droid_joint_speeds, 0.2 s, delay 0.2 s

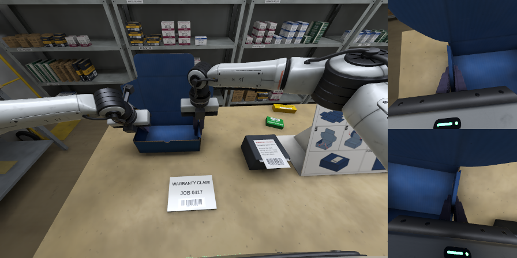R joints 99 13 -106 75 -81 77 -119, 537 -46 34, 7 0 -100, -1 -100 0, 9. L joints 94 44 -103 107 -118 68 -109, 565 193 34, 49 0 -87, 1 -100 0, 13. Torso joints 280. Base. Camera 150 -5 451, 70 -4 -72, -6 -100 0

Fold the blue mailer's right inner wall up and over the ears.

[0.00, 0.01, 0.00, 0.01, 0.00, 0.00, 0.01, 1.00, -0.24, 0.08, -0.09, 0.25, -1.13, -0.04, 0.61, 0.91, 0.000, 0.000, 0.000, 0.00]
